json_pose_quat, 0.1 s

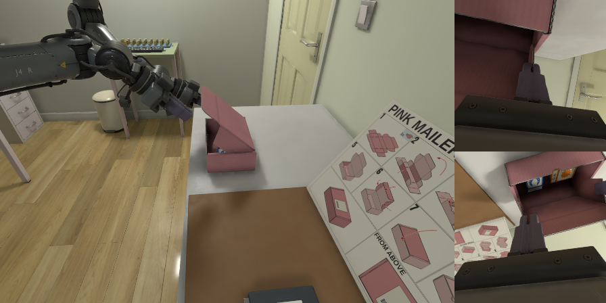R 257 -87 195, 67 11 -73, -4 99 12, 3. L 343 108 122, 86 -2 -51, 2 100 -1, 2. Base. Camera 308 -689 495, 9 81 -58, 99 -10 0
{"right": {"position": [0.257, -0.087, 0.195], "rotation": [0.361, 0.005, 0.930, 0.062], "gripper": 0.003}, "left": {"position": [0.343, 0.108, 0.122], "rotation": [0.497, 0.006, 0.868, -0.009], "gripper": 0.002}, "base": [0.000, 0.000, 0.000]}

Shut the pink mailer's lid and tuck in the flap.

{"right": {"position": [0.264, -0.070, 0.219], "rotation": [0.295, -0.003, 0.951, 0.091], "gripper": 0.007}, "left": {"rotation": [0.496, 0.005, 0.868, -0.010], "gripper": 0.000}}
